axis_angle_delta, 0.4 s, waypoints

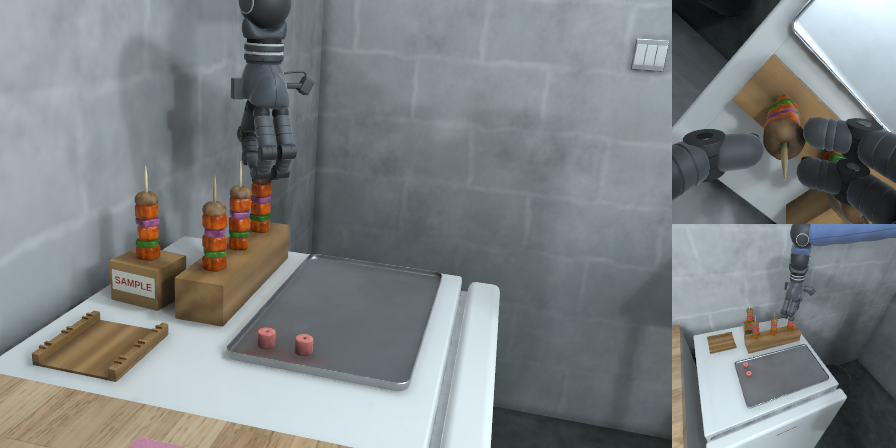R 841 -319 157, 0 0 -100, -53 85 0, 24, tips 0 -26 159, 15 22 160, -15 20 160. Base. Camera 625 708 419, 8 -95 -31, -99 -11 6

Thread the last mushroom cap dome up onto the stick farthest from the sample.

position: -1.2 0.0 7.2; gripper: 4.4; thumb: 0.0 -0.9 0.1; index: 0.0 1.0 0.0; middle: 0.0 1.2 0.0
